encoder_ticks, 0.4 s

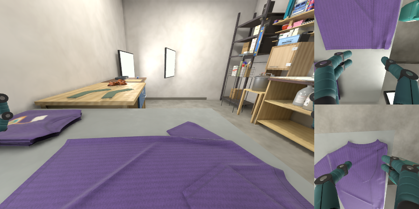R joints 64 90 -51 128 99 -88 -127, 331 -313 184, -4 1 -100, -100 -1 4, 70, tips 0 -44 145, 12 43 147, -12 43 146. L joints 69 90 -56 130 -81 87 -123, 327 303 185, -3 0 -100, -100 -1 3, 69, tips 0 44 146, 12 -42 147, -12 -43 147. Torso joints 485. Base. Head 0 20. Camera 201 0 283, 94 0 -34, 0 -100 0
2773,3073,1466,3499,3172,1044,606,70,0,-44,145,12,43,147,-12,43,146,2831,3075,1405,3523,1123,3033,648,69,0,44,146,12,-42,147,-12,-43,147,485,0,0,2048,2047,2275

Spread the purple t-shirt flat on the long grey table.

2797,3061,1478,3475,3173,1024,600,70,0,-44,145,12,43,147,-12,43,147,2852,3064,1418,3496,1128,3051,639,70,0,44,146,12,-43,147,-12,-43,147,485,0,0,2048,2048,2275
